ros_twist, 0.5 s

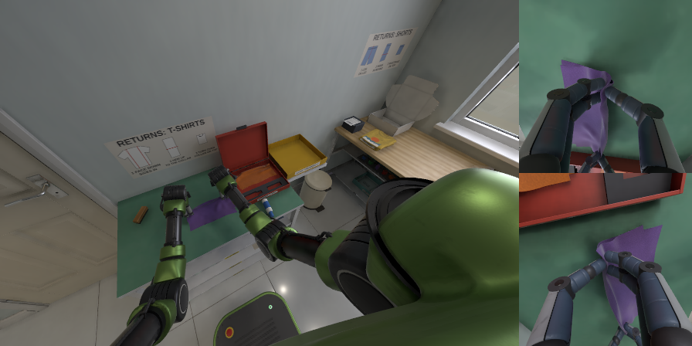R 668 -92 827, -6 0 -100, -100 5 6, 0, tips 0 -8 143, 12 7 145, -12 8 145. L 650 100 827, -5 0 -100, 100 8 -5, 0, tips 0 8 143, 12 -9 144, -12 -9 145. Base. Camera 105 -34 1615, 59 -29 -75, -43 -90 0

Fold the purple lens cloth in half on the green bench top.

right_twist: {linear: {x: 0.005, y: 0.001, z: -0.016}, angular: {x: 0.00, y: 0.16, z: 0.00}}
right_gripper: {position: 0.000}
right_thumb: {thumb_x: 0.000, thumb_y: 0.002, thumb_z: 0.000}
right_index: {index_x: 0.000, index_y: -0.003, index_z: -0.001}
right_middle: {middle_x: 0.000, middle_y: -0.003, middle_z: -0.001}
left_twist: {linear: {x: 0.015, y: -0.001, z: -0.016}, angular: {x: 0.01, y: 0.18, z: 0.00}}
left_gripper: {position: 0.001}
left_thumb: {thumb_x: 0.000, thumb_y: 0.000, thumb_z: 0.000}
left_index: {index_x: 0.000, index_y: 0.000, index_z: 0.000}
left_middle: {middle_x: 0.000, middle_y: 0.000, middle_z: 0.000}
cmd_vel: {linear: {x: 0.000, y: 0.000}, angular: {z: 0.000}}
